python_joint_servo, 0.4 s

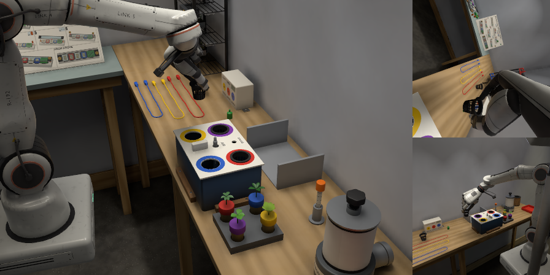R joints -14 -2 112 -109 -65 64, 538 274 222, 50 20 -84, -36 93 1, 29, tips 21 32 177, 22 102 178, 9 64 89, -14 61 79, -31 60 72. Torso joints 470. Base. Camera 303 -970 800, 17 83 -52, 97 -22 -3
arm.servo_j([-0.243, -0.037, 1.955, -1.911, -1.142, 1.120])
arm.gripper.move(0.029)
arm.move_thumb(0.021, 0.032, 0.177)
arm.move_index(0.022, 0.102, 0.178)
arm.move_middle(0.009, 0.064, 0.089)
arm.move_ring(-0.014, 0.061, 0.079)
arm.move_little(-0.031, 0.060, 0.072)
torso.move(0.470)
base.move(0.000, 0.000, 0.000)

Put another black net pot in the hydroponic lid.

arm.servo_j([-0.043, -0.180, 2.110, -1.874, -1.282, 1.055])
arm.gripper.move(0.014)
arm.move_thumb(0.022, 0.042, 0.175)
arm.move_index(0.023, 0.092, 0.176)
arm.move_ring(-0.015, 0.061, 0.079)
